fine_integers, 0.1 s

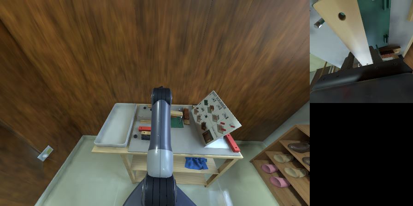R 381 -513 927, -34 -20 -92, 59 -80 -5, 48. Base. Camera 0 89 1566, 54 -58 -61, -73 -68 0
38126,-51251,92684,28468,9528,-5967,4814,0,0,0

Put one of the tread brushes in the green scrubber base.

37793,-52665,97720,30214,8532,-4458,3821,14,-13,1
